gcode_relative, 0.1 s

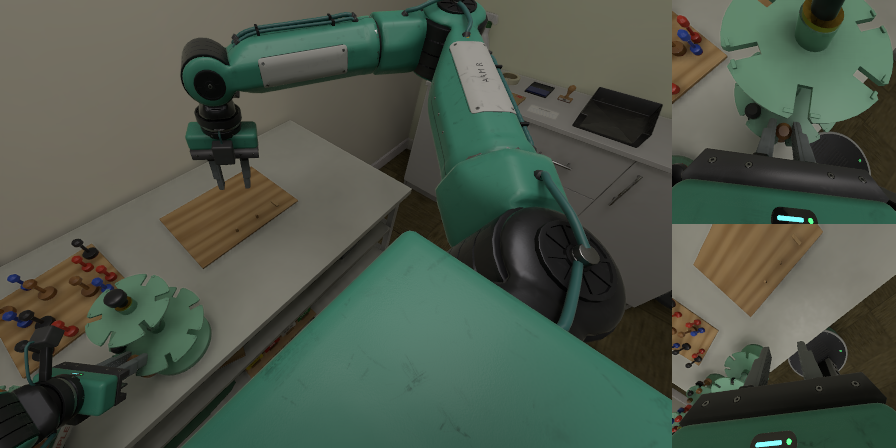R 545 -208 306, 7 8 -99, -55 -83 -11, 39. L 467 122 124, 36 -45 -82, -78 -62 0, 22. Base. Camera 108 -54 682, 44 -45 -78, -71 -70 0

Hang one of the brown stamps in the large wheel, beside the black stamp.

T2 G91 G1 X5.1 Y2.5 Z-0.9 A0.1 B-0.1 C-1.2 S17.3
